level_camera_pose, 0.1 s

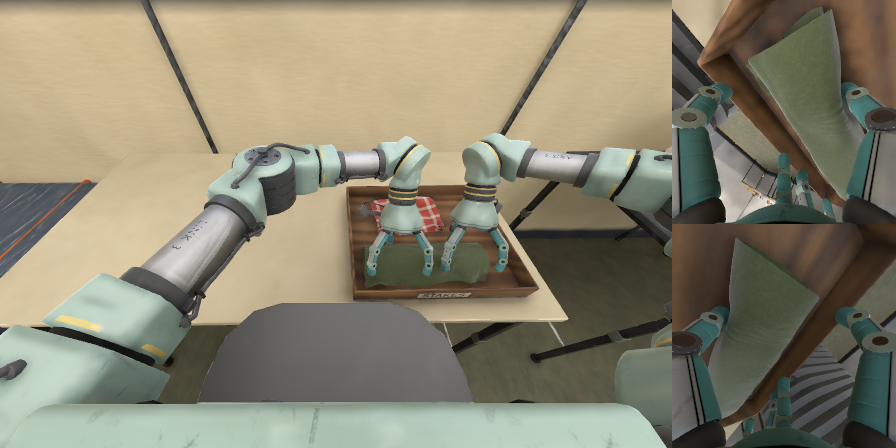R 313 476 286, 0 87 -50, 0 -50 -87, 125, tips 0 -71 146, 61 35 147, -61 35 147. L 143 476 277, 0 87 -49, 0 49 87, 126, tips 0 72 147, 61 -35 147, -61 -35 146. Base. Head 0 50. Camera 532, 0 77 64, 100 0 0
R578619322500587450500450413125t500500500i500500500m500500500 L536619319500587451500549587126t500500500i500500500m500500500 B500500500 E500500

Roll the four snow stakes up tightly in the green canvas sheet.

R578619318500587450500450413126t500501501 L536619316500587450500550587126t500499500m500500501
